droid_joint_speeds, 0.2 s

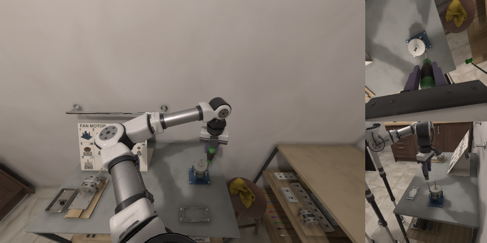R joints -25 97 77 116 78 99 114, 593 -235 267, -1 0 -100, -44 -90 0, 29. Torso joints 659. Base. Camera 256 -20 707, 79 -19 -58, -23 -97 0

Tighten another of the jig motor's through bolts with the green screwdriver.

[-0.04, 0.14, 0.06, -0.01, -0.09, -0.13, -1.50, 0.82, 0.000, 0.000, 0.000, 0.00]
